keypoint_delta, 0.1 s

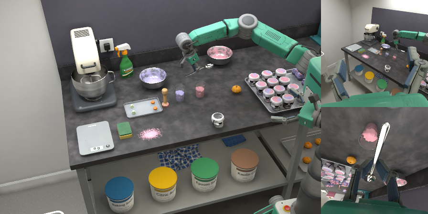R 153 1154 1755, 33 93 19, -49 0 87, 8. L 396 855 1061, -73 7 67, 61 -35 71, 116. Base. Camera 1322, -3 63 78, 100 4 0

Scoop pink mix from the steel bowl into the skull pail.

R497501499497499506505499492 L497501498499500501499501501 B500500500
